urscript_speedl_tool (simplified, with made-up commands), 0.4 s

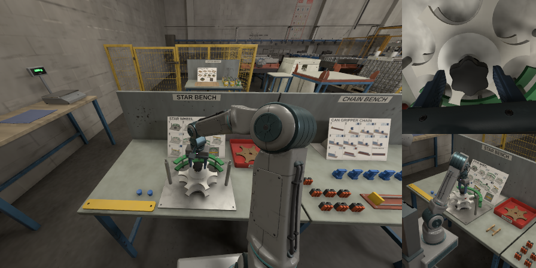R -16 530 495, 0 100 0, -99 0 16, 65. Base. Camera 688, 0 56 83, 100 0 0

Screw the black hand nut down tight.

speedl(in_tool([0.000, 0.000, 0.001, 0.00, 0.00, 0.08]), a=5)
rq_move(156)
set_base([0.000, 0.000, 0.000])
